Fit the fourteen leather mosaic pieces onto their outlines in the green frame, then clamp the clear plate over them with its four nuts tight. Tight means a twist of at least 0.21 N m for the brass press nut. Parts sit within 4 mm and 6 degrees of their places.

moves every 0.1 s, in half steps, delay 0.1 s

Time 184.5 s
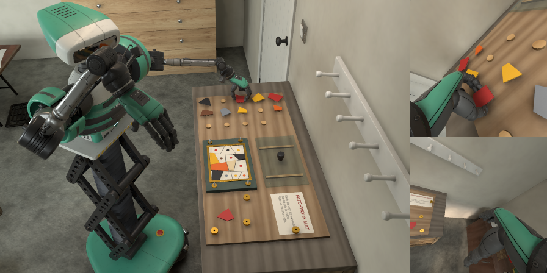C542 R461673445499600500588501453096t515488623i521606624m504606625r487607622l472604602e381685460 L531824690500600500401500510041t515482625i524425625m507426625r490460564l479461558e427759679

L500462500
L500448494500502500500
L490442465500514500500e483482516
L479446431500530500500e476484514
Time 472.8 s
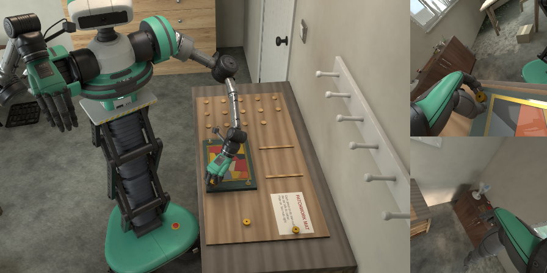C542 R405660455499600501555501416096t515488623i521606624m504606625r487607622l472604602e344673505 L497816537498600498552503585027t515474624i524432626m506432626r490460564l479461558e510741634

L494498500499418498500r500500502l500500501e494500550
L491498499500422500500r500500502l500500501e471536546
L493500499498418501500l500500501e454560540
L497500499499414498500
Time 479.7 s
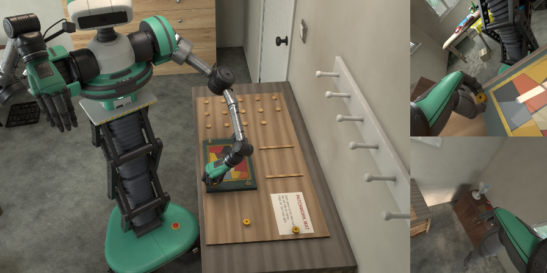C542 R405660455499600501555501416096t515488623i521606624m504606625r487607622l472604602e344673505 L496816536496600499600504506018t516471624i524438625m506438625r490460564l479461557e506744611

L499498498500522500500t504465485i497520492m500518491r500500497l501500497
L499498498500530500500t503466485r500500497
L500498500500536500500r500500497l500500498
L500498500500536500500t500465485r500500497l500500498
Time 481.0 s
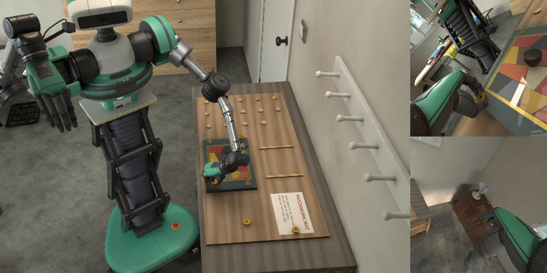C542 R405660454499600501555501416096t515488623i521606624m504606625r487607622l472604602e344673505 L496816536496600501589504455017t522471624i525438625m508439625r490459556l478459551e500742596

L500498500500510500500
L500498500500520500500
L502500499500526500500t491466485i496519493m498516493
L502500499500524500500
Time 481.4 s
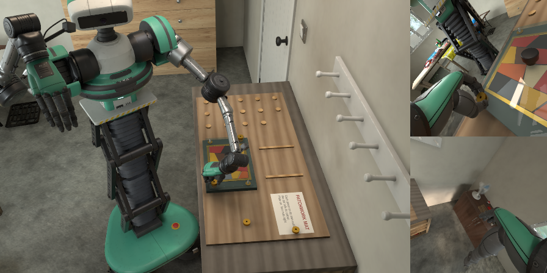C542 R405660454499600501555501416096t515488623i521606624m504606625r487607622l472604602e344673505 L496816536496600502584504445017t522471624i524438626m508439625r490457556l478458551e498742594

L500498500500516500500
Lt490466484m498516492
hold
hold
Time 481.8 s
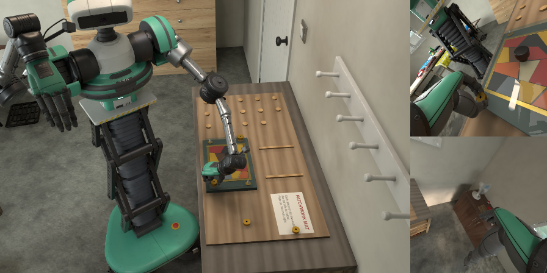C542 R405660454499600501555501417096t515488623i521606624m504606625r487607622l472604602e344673505 L496816536496600502580504440017t520471624i524438626m507439625r490457556l478458551e498742593

Lt496474490i498515494m499512494
Lt497491498i500505499m500504499
Lt500501500i500499500m501500500
Li499499500m500499500
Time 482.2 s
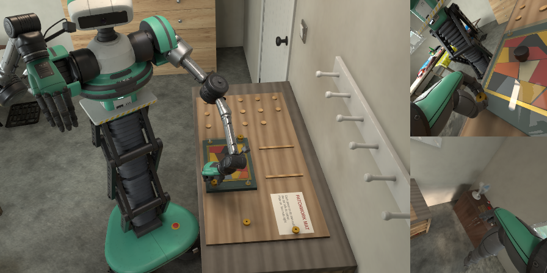C542 R405660454499600501555501416096t515488623i521606624m504606625r487607622l472604602e344673505 L496816536496600502580504440019t522472624i524437626m507438626r490457556l478458551e498742593

L502500499t499501500i499498500m500498500
Lt499502500i500498500m500498500
L500500500t498505500i500494500m500494500r500501501l500501501
Lt496504500i500495499m500493499r500501502l501503503
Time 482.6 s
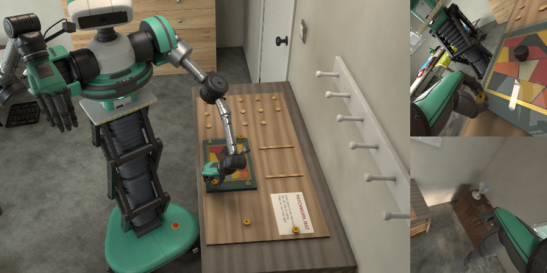C542 R405660454499600501555501416096t515488623i521606624m504606625r487607622l472604602e344673505 L496816536496600502580504440024t521474624i524434626m507435626r490457556l478458551e497742592

Lt495501500i500497499m500495499r500502506l500501504
Lm500499500r500501504l501502504
Li500501500l501501505
Lt499499500r500502503l501501504
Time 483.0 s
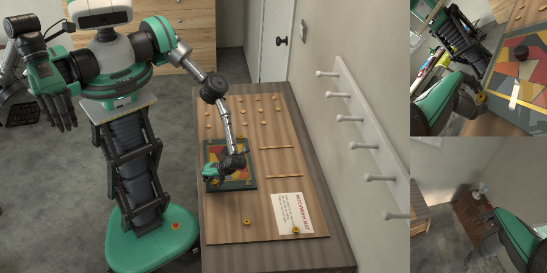C542 R405660454499600501555501416096t515488623i521606624m504606625r487607622l472604602e344673505 L496816536497600502579504439031t516476624i524430625m507430625r490459561l478461555e497742592

Lr500502503
Lt499500500r500501503l500500502
hold
Lr500499502
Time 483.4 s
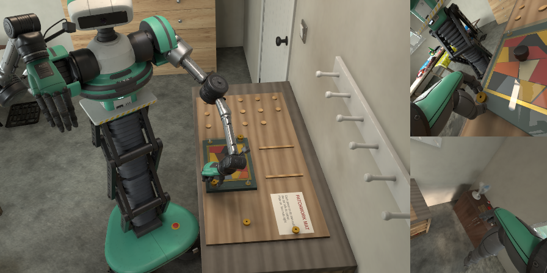C542 R405660454499600501555501416096t515488623i521606624m504606625r487607622l472604602e344673505 L496816536496600502579504439030t515476624i524431625m507430625r490460565l478461560e497742592

hold
L500498500
L500492500499500498500
L500482500
L501468502499500496500
L498458501e522482517
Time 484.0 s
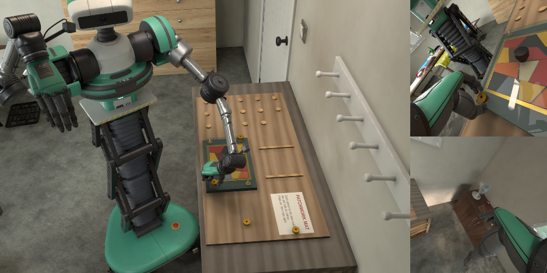C542 R405660454499600501555501416096t515488623i521606624m504606625r487607622l472604602e344673505 L496814536498600502580503439030t515476624i524431625m507430625r490460566l478461560e499741594

L498458501499500498500
L500464500499500498500
L500474500499500498500
L500482500497500499500
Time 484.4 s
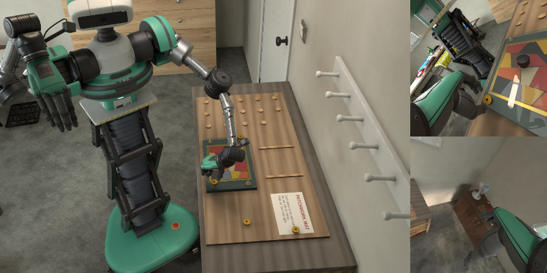C542 R405660454499600501555501416096t515488623i521606624m504606625r487607622l472604602e344673505 L496805536500600500579500439030t515476624i524431625m507430625r490460566l478461560e503738597

hold
hold
hold
B501499501
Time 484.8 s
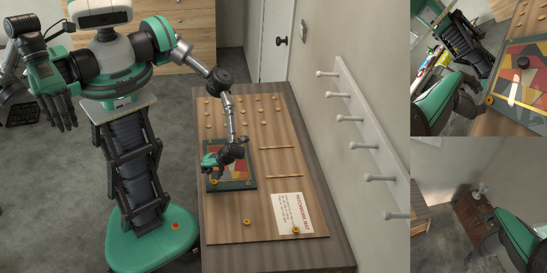C542 R405660454499600501555501416096t515488623i521606624m504606625r487607622l472604602e344673505 L496804536500600499580500439030t515476624i524431625m507430625r490460566l478461560e504737598

B504496505
B509490510
B515485515
L498500494502500499500 B520479520
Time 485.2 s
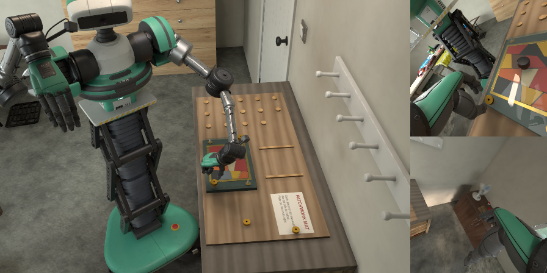C542 R408659450499600500558500418096t515488623i521606624m504606625r487607622l472604602e345673499 L497804534500600499581500442030t515476624i524431625m507430625r490460566l478461560e503737596

B524475524
B528471529
B532468533
L502500499 B535464536
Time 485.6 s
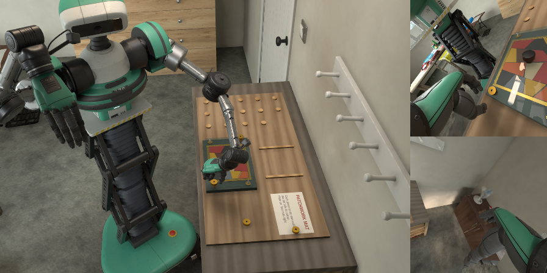C542 R418660433499600500564501424096t515488623i521606624m504606625r487607622l472604602e350673479 L498804525500600500586500449030t515476624i524431625m507430625r490460566l478461560e500737588

B538461539
B540459541
B542458543
B543457544
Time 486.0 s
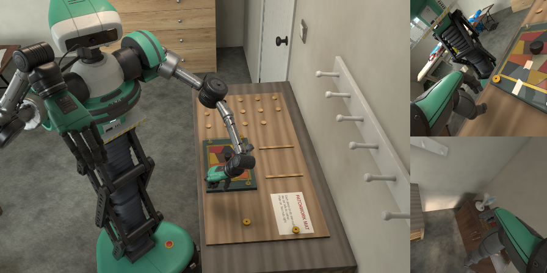C542 R431660416499600500572501431096t515488623i521606624m504606625r487607622l472604602e361673451 L502804515500600500591500458030t515476624i524431625m507430625r490460566l478461560e496737577

B544456545
B543457544
B542458543
B540459542
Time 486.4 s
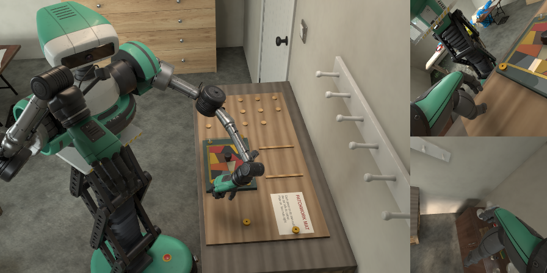C542 R453660394499600500581501442096t515488623i521606624m504606625r487607622l472604602e376673423 L508804503500600500596500472030t515476624i524431625m507430625r490460566l478461560e494737565

B538461540
B536464537
B533467533
B528470529
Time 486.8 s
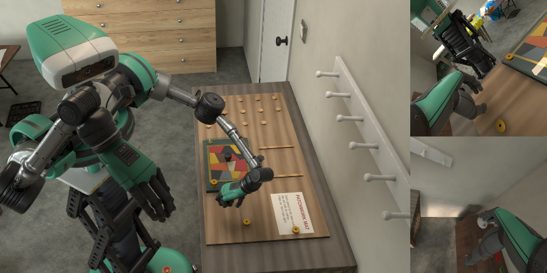C542 R470660380499600500587501450096t515488623i521606624m504606625r487607622l472604602e391673400 L514804494500600500598500482030t515476624i524431625m507430625r490460566l478461560e493737554

B524475525
B520479521
B515484516
B510489511
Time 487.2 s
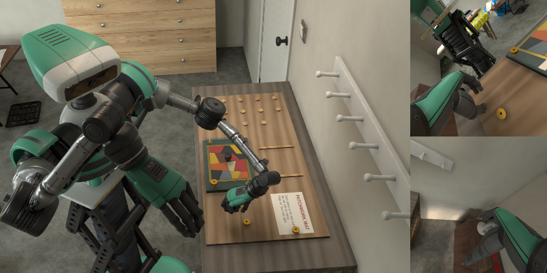C542 R479660374499600500589501455096t515488623i521606624m504606625r487607622l472604602e401673388 L517804490500600500599500487030t515476624i524431625m507430625r490460566l478461560e494737548

hold
hold
hold
hold
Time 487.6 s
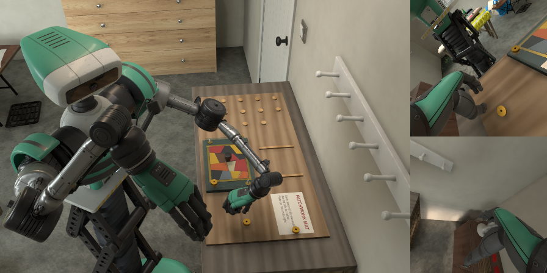C542 R481660374499600500590501456096t515488623i521606624m504606625r487607622l472604602e402673386 L518804490500600500599500488030t515476624i524431625m507430625r490460566l478461560e494737547

hold
hold
hold
L500500500
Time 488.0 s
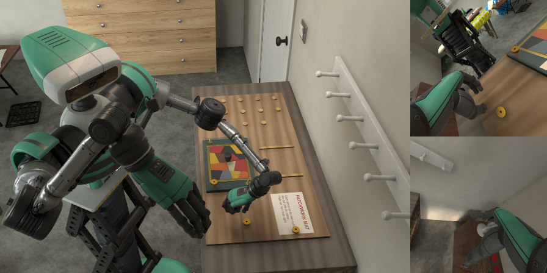C542 R481660373499600500590501456096t515488623i521606624m504606625r487607622l472604602e402673386 L518804490500600500599500488030t515476624i524431625m507430625r490460566l478461560e494737547

hold
hold
hold
hold
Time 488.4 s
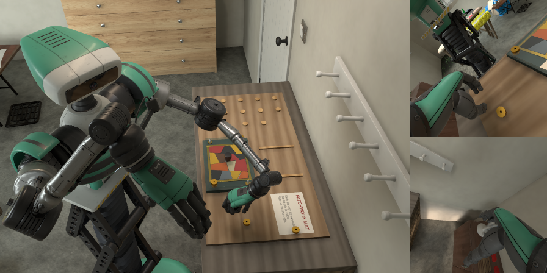C542 R481660374499600500590501456096t515488623i521606624m504606625r487607622l472604602e402673386 L518804490500600500599500488030t515476624i524431625m507430625r490460566l478461560e494737547

Le493514499
Le486526497
Le483532494
Le484530491
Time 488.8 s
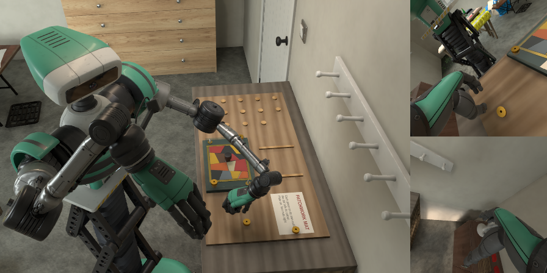C542 R481660374499600500590501456096t515488623i521606624m504606625r487607622l472604602e402673386 L518804490500600500599500488030t515476624i524431625m507430625r490460566l478461560e491742546

Le484526491
hold
hold
hold
